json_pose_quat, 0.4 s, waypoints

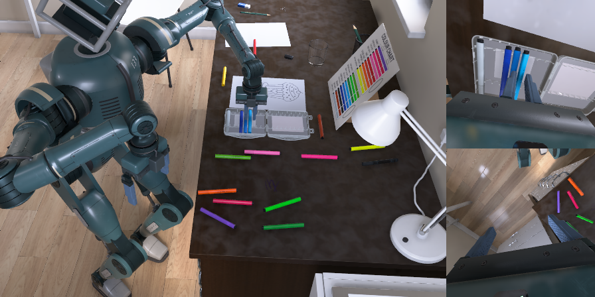R 400 -221 1064, -1 -1 -100, 0 100 -1, 110. L 311 426 781, 0 0 -100, 87 50 0, 18. Base. Camera 972 -772 1937, -39 60 -70, 83 55 1
{"right": {"position": [0.400, -0.221, 1.064], "rotation": [0.004, 0.000, -1.000, 0.004], "gripper": 0.110}, "left": {"position": [0.311, 0.426, 0.781], "rotation": [0.002, 0.502, 0.865, 0.000], "gripper": 0.018}, "base": [0.000, 0.000, 0.000]}

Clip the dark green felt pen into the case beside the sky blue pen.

{"left": {"position": [0.314, 0.423, 0.792], "rotation": [0.002, 0.498, 0.867, -0.002], "gripper": 0.027}}
